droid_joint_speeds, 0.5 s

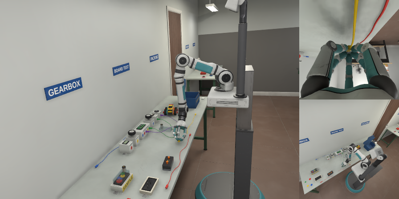R joints -19 58 127 -66 -42 -42, 374 267 55, 1 64 -77, -58 63 52, 12, tips 0 -18 145, 17 -1 145, 7 9 143, -8 10 144, -12 -5 143. Torso joints 833. Base. Camera -27 1761 843, 37 -89 -28, -93 -36 -8

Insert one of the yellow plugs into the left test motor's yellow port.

[-0.11, -0.42, 0.16, 0.41, 0.13, 0.35, 0.94, 0.000, 0.000, 0.000, 0.000, 0.000, 0.000, 0.000, 0.000, 0.000, 0.000, 0.000, 0.000, 0.000, 0.000, 0.000, 0.000, 0.000, 0.000, 0.000]
